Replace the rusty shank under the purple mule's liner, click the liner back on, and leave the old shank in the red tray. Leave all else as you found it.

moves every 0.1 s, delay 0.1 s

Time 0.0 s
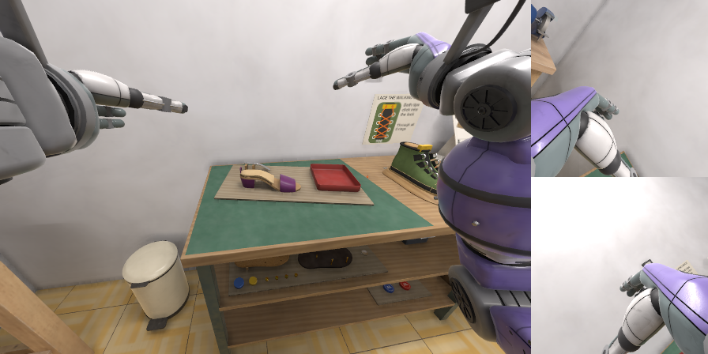C527 R540493342439514578567456560096t515488623i521606624m504606625r487607622e581567283 L454507318530520593595500470096t515512623i521394624m504394625r487393622e393514263

hold
B504501501
B513502502
B527504503
B541507505
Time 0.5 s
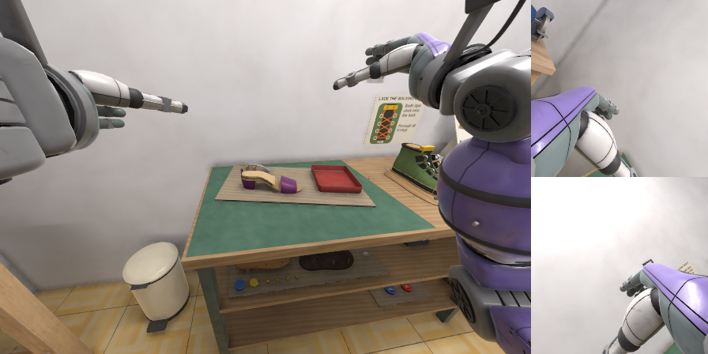C527 R540493342439514578567456560096t515488623i521606624m504606625r487607622e582568281 L454507318530520593595500470096t515512623i521394624m504394625r487393622e393514262

B551509507
B559510508
B563511509
B565512509
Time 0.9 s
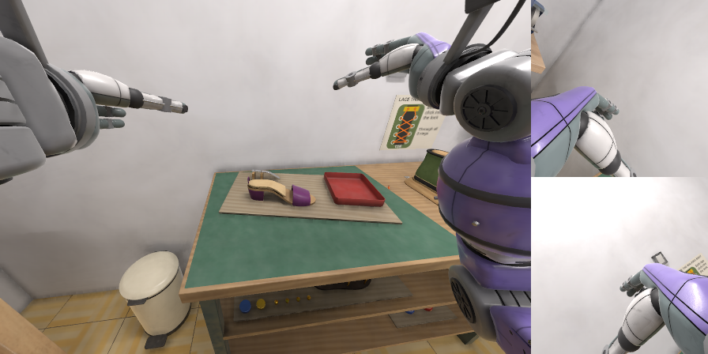C527 R540493342439514578567456560096t515488623i521606624m504606625r487607622e581567283 L454507318530520593595500470096t515512623i521394624m504394625r487393622e393514263

B563511509
B557510508
B548508507
B537506505
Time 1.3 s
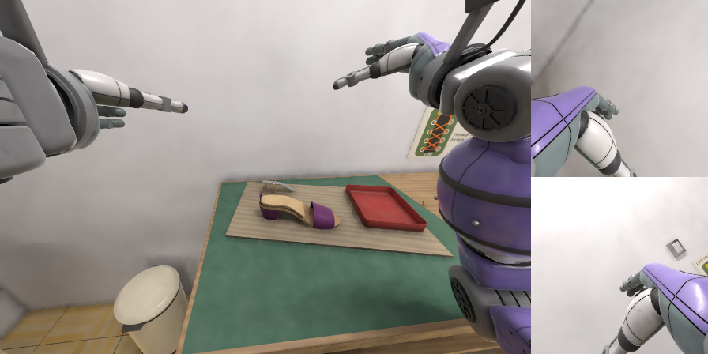C528 R540493342439514578567457560096t515488623i521606624m504606625r487607622e581567282 L454507318530520593595500470096t515512623i521394624m504394625r487393622e393514262

B525504503
B511502501
hold
hold
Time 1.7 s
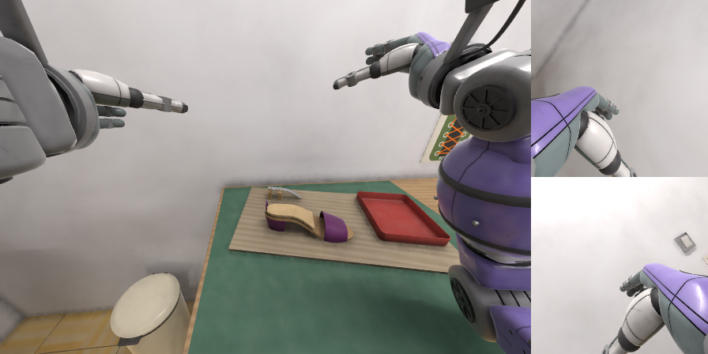C528 R540493342439514578567457560096t515488623i521606624m504606625r487607622e581567282 L454507318530520593595500470096t515512623i521394624m504394625r487393622e393514263

hold
hold
hold
hold
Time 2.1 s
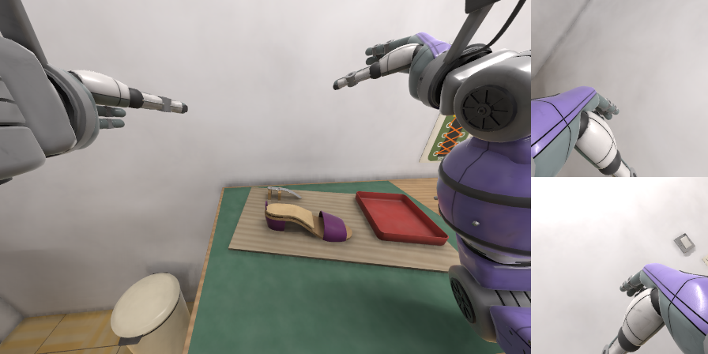C527 R540493342439514578567456560096t515488623i521606624m504606625r487607622e581567283 L454507318530520593595500470096t515512623i521394624m504394625r487393622e393514263

hold
Ri499500500m500495500r500499500
Ri497500500m500471496r500482501
Ri495500500m501447477r501452490
Rm502448460r502438461
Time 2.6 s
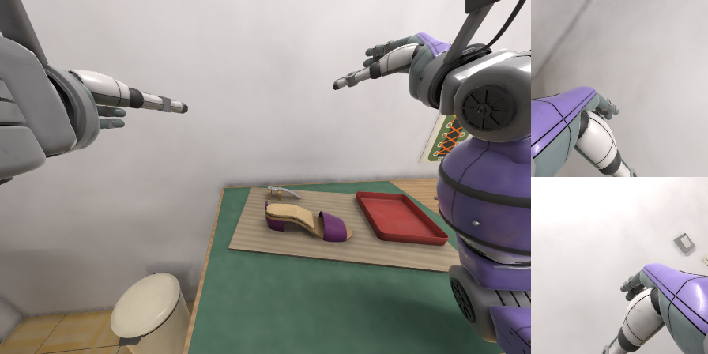C527 R540493342439514578567456560087t515488623i518605624m504574619r488583622e581567283 L454507318530520593595500470096t515512623i521394624m504394625r487393622e393514263

Ri497500500m502470456r502457450
Rm501490472r502484462
Rm500499489r501498481
Rm500499497r500500492
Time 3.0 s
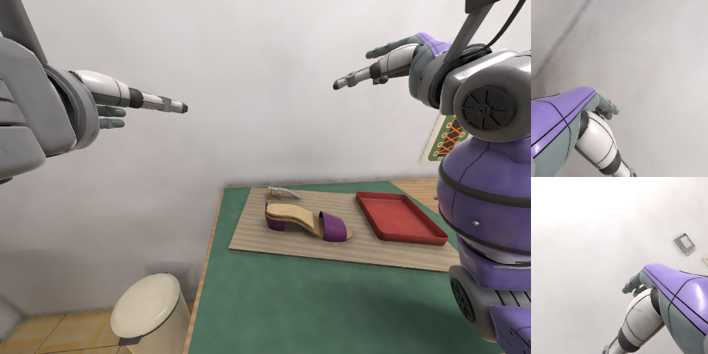C527 R540493342439514578567456560072t515488623i515605624m506544576r490540571e581567283 L454507318530520593595500470096t515512623i521394624m504394625r487393622e393514263

hold
R497502501499499498500r500500498
R490508503498496494500e508497497
R480518505496491489500e518494492
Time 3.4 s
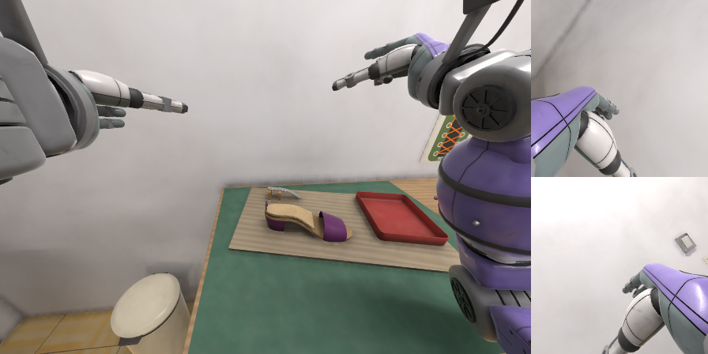C527 R538495343438517577564455562072t515488623i515605624m506543575r490540566e583567282 L454507318530520593595500470096t515512623i521394624m504394625r487393622e393514263

R473530507493486484500e526490488
R471544507489483482500e530487484
R474558506485481481500e535483479
R482569503480480483500e540480473
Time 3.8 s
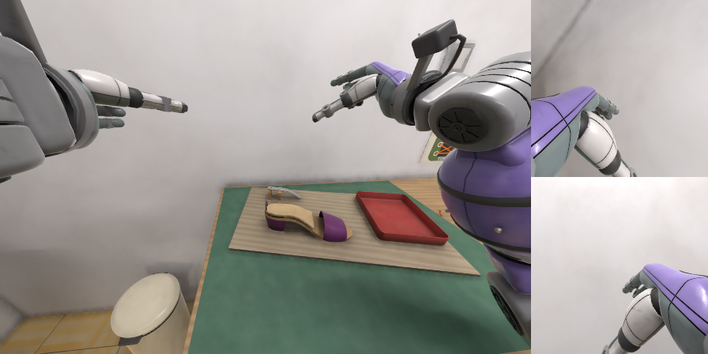C527 R526513345430543557537453580072t515488623i515605624m506543575r490540566e594562276 L454507318530520593595500470096t515512623i521394624m504394625r487393622e393514263

R494573498477482488500e540477469
R507571494476486493500e537477467
R518566492476490498500e533477466
R523553491479494501500e527481468
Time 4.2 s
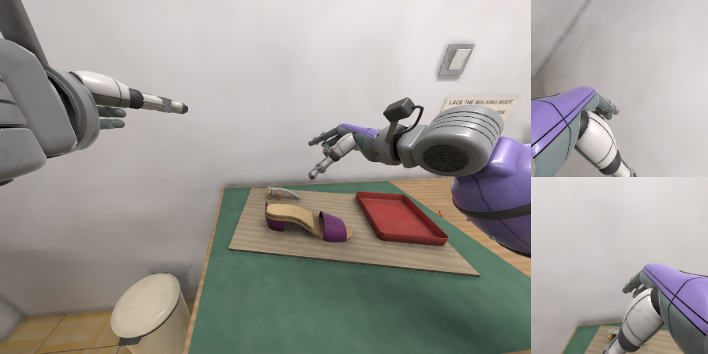C527 R528545341427565521514483598072t515488623i515605624m506543575r490540566e609553263 L454507318530520593595500470096t515512623i521394624m504394625r487393622e393514263

R524541491482497503500e521483472
R520528493487499504500e514488479
R514516497492501503500e508492488
R507507499496501501500
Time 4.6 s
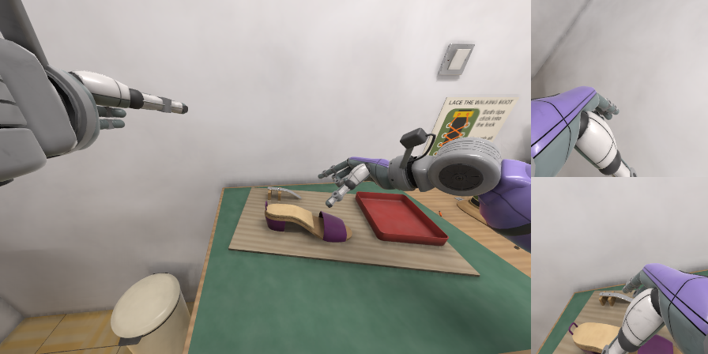C527 R535555339424564511513499599072t515488623i515605624m506543575r490540566e615548254 L454507318530520593595500470096t515512623i521394624m504394625r487393622e393514263

hold
hold
hold
R499502500t500505501i500491501 L504503502499502502500t500495501i500505501m500505500r500505500
R499506500t500510501i500485501 L508507505497506505500t500490501i500510501m500511500r500511500e500496496
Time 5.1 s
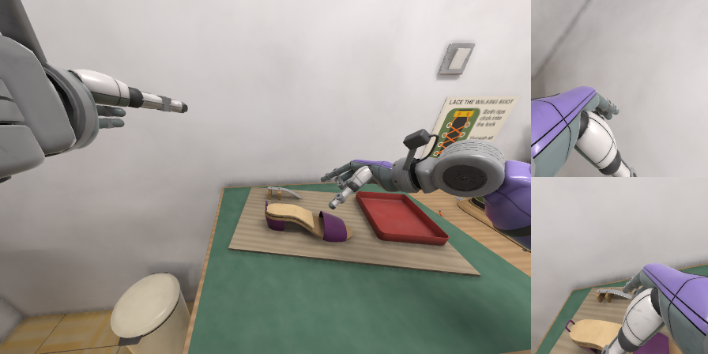C527 R536555338424564510513500599071t515488623i515605624m506543575r490540566e616548254 L454507318530520593595500470096t515512623i521395624m504394625r487393622e393514263

R500510499t500511501i500485497 L516514510493511511500t500489501i500512501m500512500r500512500e497495495
R500513499t500511499i500487489 L522519514490515515500t500487500i500512500m500512500r500512500e499496497
R500514499t500511494i501487483 L529525517488519518500t500488500i500511500m500512500r500512500
R500515500500499499500t500512487i501490487 L533528520487521520500t500496500i500501500m500501500r500506500
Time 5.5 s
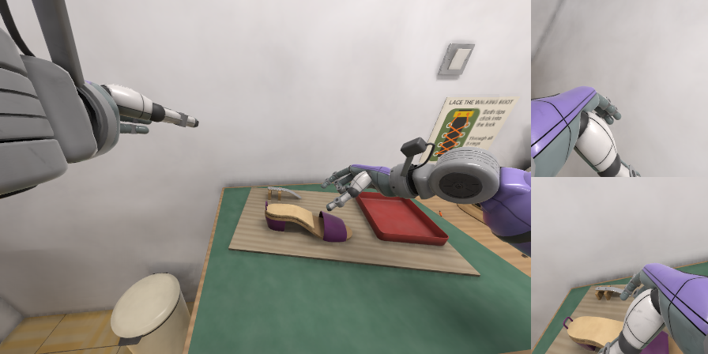C527 R535560338424564510513500599046t515502624i515583618m506543575r490540566e616549253 L461514322540535585588511454072t515497624i521410626m504409625r488409622e393513263

R500513500t500511484i501490493 L534529521486522522500t501483500i500509500m500506500r500505500
R500512501500500500500t501510488i501490499 L534529521486522522500t500497500i500504500m500504500
R500512500t501512494 L534528519487522520500t500487499i500507500
R500512500t501510498i500495500 L535528520487522520500t499505500i500499500r500501500
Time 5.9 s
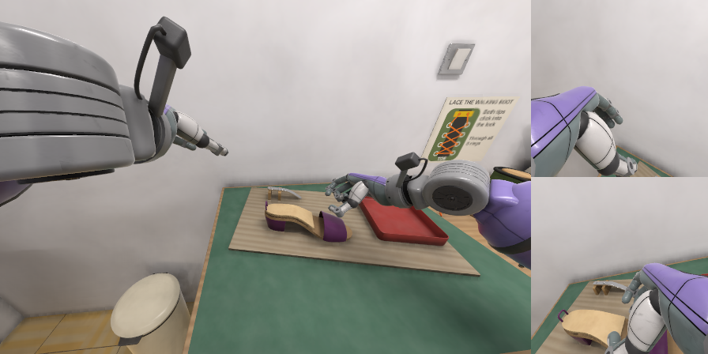C527 R535565338424565510513500599024t516517607i517570608m506543575r490540566e616550252 L476527329547563561564523427054t516486625i521418626m504416625r488415622e397514268

R500512500t501508500i500499500 L535528520487522521500
R500511500t500502499i501495498m500500499r500500499 L535528521486522521500
R500508500t499496500i500498500m500501500r500501500 L536529521486522521500
R500505500t500500499r500500501 L537529521486522521500
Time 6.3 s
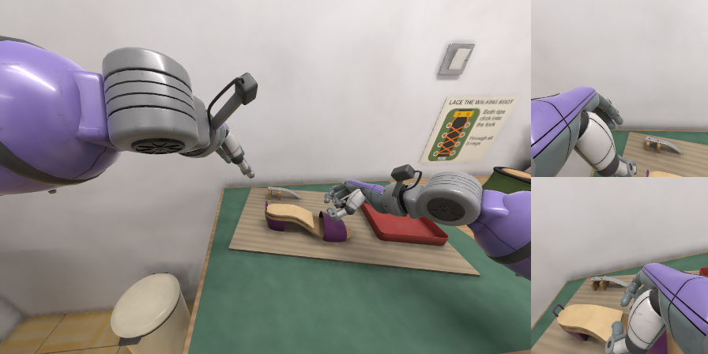C527 R535570338424565510513500599014t517526606i518565607m506543574r490540566e616551251 L490539337540586533532521408058t515490625i521417626m504416625r488416622e409513276

Rt501503500r500500501 L536529520487521520500
L536530519488521520500
Ri500497499r500500499 L532531517490518517500
Rt501508497i502491496m500500497r500500497 L525532513492514513500
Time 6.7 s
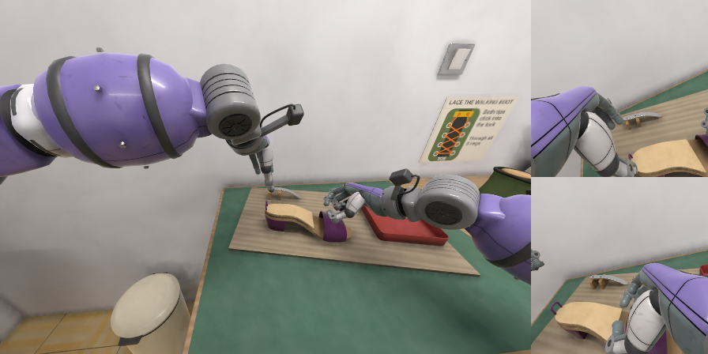C527 R535571338424565510513500599012t517527606i517565608m506544574r490540567e616551251 L503551344519598507499508400058t515490625i521417626m504416625r488416622e426514285

Rt500502499i500498499m500499500r500500499 L516531508494509508500
Rt500500501i500503501r500500501 L508528504497504504500
Ri499505502m500500502 L502520501
L500513500
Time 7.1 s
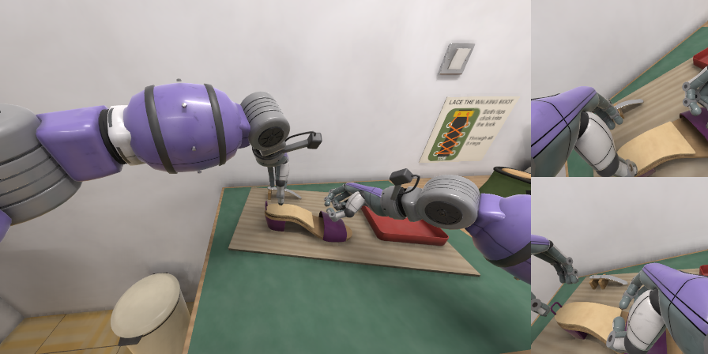C527 R535571338424565510513500599008t518530606i518563607m506543574r490540566e616551251 L509564346509600498487500401058t515490625i521417626m504416625r488416622e433518288

L500506500501500500500
hold
hold
R501505499 L500503499
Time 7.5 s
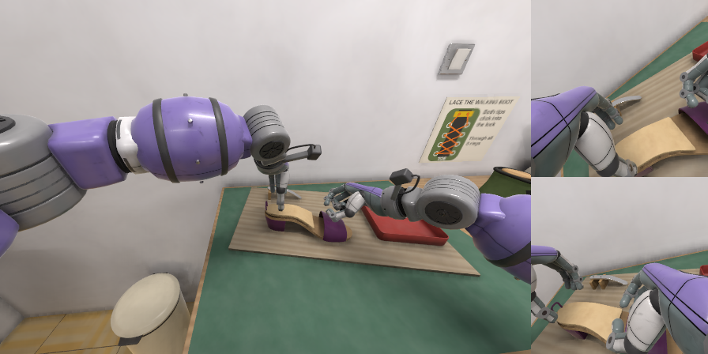C527 R535571338424565510513500599010t518529607i518565608m506544575r490540566e616551251 L509566346509600499487500401058t515490625i521417626m504416625r488416622e433519288

R501510499 L500507499
R501515499 L500512499500501500500
R500518499 L500514498
R500517499 L500514498
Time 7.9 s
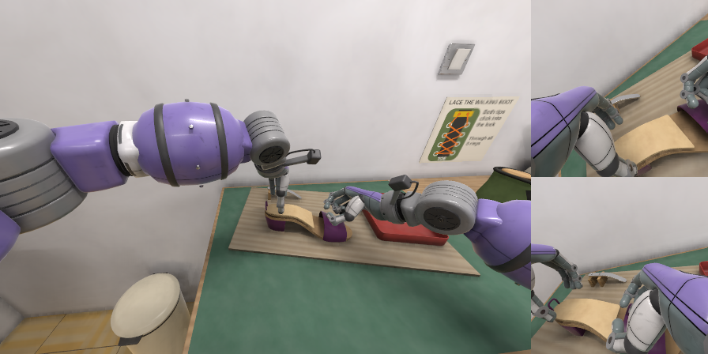C527 R536575338424565510513500599010t518529607i518565608m506544575r490540566e616552250 L509570346509600499486500401058t515490625i521417626m504416625r488416622e432521289

R500514499 L500513499
R500509500 L500510500499500500500
R500508499 L500507500
hold
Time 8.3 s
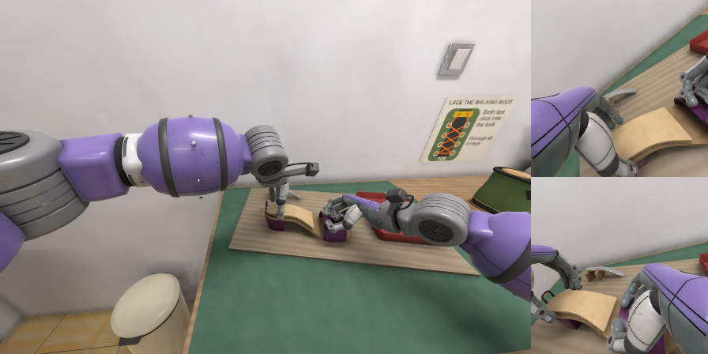C527 R536579338424564511513499599010t518529607i518564606m506544575r490540566e616553250 L509574346509600498486500401058t515490625i521417626m504416625r488416622e432524289

R500507499i499501502
Ri499502503 Lt500498500i500502500m500503500r500503500
Lt500493500i500508500m500508500r500508500
Ri498503503 Lt500489500i500512500m500512500r500512500
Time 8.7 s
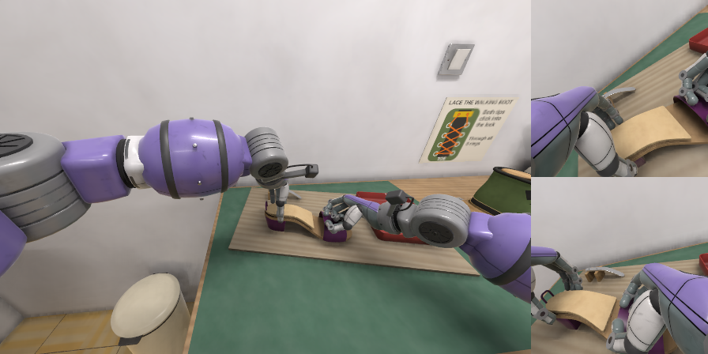C527 R536579338424564511513498599009t518529607i518564606m506544575r490540566e616553250 L509575346509600498486500401056t515489625i521418626m504418625r488417622e432524289

Lt500489500i500511500m500510500r500510500
Ri498503503 Lt501498499i500502499m500501499
L500501500t501490498i500505498m500502498
Ri498504504 Lt501482496i500510498m500504498r500502499
